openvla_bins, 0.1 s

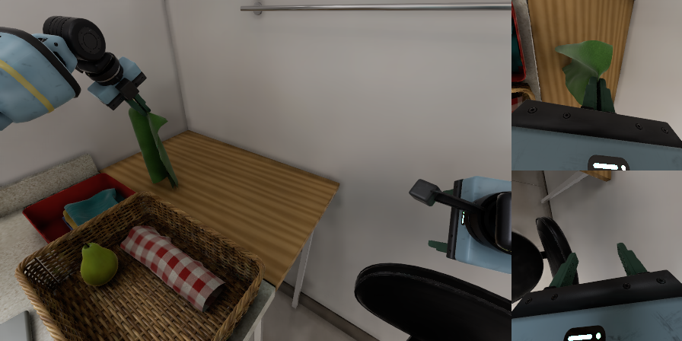R 319 88 391, 23 20 95, 23 -96 15, 70. L -302 -163 610, 15 39 91, 59 -78 23, 4. Base. Head 10 35. Camera 1393, 0 -82 -57

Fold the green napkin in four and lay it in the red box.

128 128 128 128 128 128 161 120 131 129 127 127 124 4 128 128 128 128 128
